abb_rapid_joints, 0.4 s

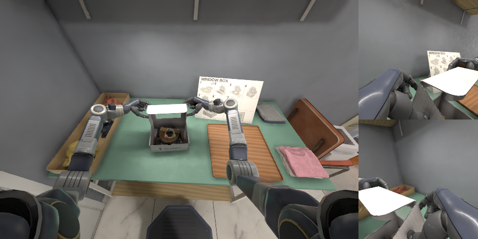R joints 7 41 -3 57 72 -74 -25, 614 -37 215, -16 79 -59, 86 41 31, 29, tips 15 16 124, 15 77 125, 6 43 74, -10 40 66, -21 39 59. L joints 44 45 -46 62 100 -66 -25, 600 171 215, -5 -80 -59, -90 29 -32, 29, tips 15 -16 125, 15 -77 125, 6 -43 74, -10 -40 66, -21 -40 59. Torso joints 628. Base. Head 0 49. Camera 113 1 706, 66 0 -75, 0 -100 0
T_ROB_R: MoveAbsJ [6.7,41.1,-2.7,57.3,71.9,-73.9,-25.3], vmax, fine, tool0;
T_ROB_R: g_MoveTo 29.0;
T_ROB_R: Set_thumb [14.6,16.3,123.8];
T_ROB_R: Set_index [14.8,77.2,125.1];
T_ROB_R: Set_middle [6.5,43.4,73.7];
T_ROB_R: Set_ring [-9.6,40.4,65.7];
T_ROB_R: Set_little [-21.0,39.4,59.2];
T_ROB_L: MoveAbsJ [44.4,45.0,-46.0,61.9,99.8,-66.0,-25.5], vmax, fine, tool0;
T_ROB_L: g_MoveTo 29.0;
T_ROB_L: Set_thumb [15.0,-16.3,124.8];
T_ROB_L: Set_index [15.1,-77.1,125.2];
T_ROB_L: Set_middle [6.3,-43.5,74.1];
T_ROB_L: Set_ring [-10.0,-40.3,66.0];
T_ROB_L: Set_little [-21.1,-39.5,59.0];
Set_torso [627.6];
Set_base [0.0,0.0,0.0];
Set_head [0.0,48.6];

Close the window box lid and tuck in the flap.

T_ROB_R: MoveAbsJ [6.5,33.1,-0.9,64.9,75.7,-71.7,-36.3], vmax, fine, tool0;
T_ROB_R: Set_thumb [15.9,16.4,124.7];
T_ROB_R: Set_index [14.8,77.4,125.1];
T_ROB_R: Set_middle [6.5,43.4,73.8];
T_ROB_R: Set_ring [-9.5,40.3,64.9];
T_ROB_R: Set_little [-20.8,39.4,59.3];
T_ROB_L: MoveAbsJ [48.4,36.7,-44.5,68.6,99.4,-65.2,-36.7], vmax, fine, tool0;
T_ROB_L: g_MoveTo 28.7;
T_ROB_L: Set_thumb [15.6,-16.2,124.9];
T_ROB_L: Set_index [15.1,-77.3,125.2];
T_ROB_L: Set_middle [6.3,-43.7,73.7];
T_ROB_L: Set_ring [-10.1,-40.2,66.0];
T_ROB_L: Set_little [-20.9,-39.8,58.6];
Set_base [-0.2,0.0,0.0];
